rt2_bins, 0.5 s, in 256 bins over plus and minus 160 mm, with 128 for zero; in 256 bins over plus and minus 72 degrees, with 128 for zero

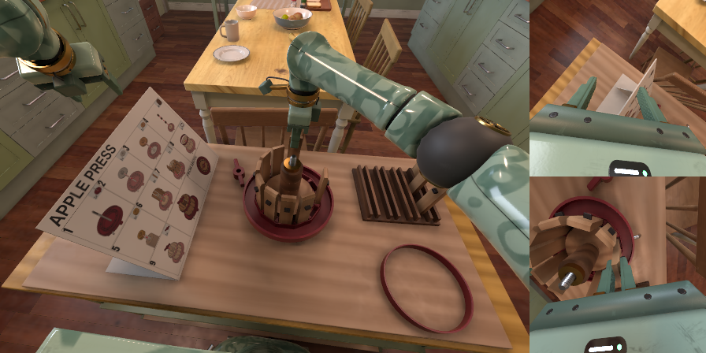R 599 -19 200, 0 1 -100, 100 -4 0, 11. L 557 424 334, 52 24 -82, 43 -90 1, 72. Base. Head 7 52. Camera 162 9 596, 62 7 -78, 12 -99 0

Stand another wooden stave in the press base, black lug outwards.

0 129 130 115 126 127 129 255 128 128 128 128 128 128 88 128 128 128 128 128
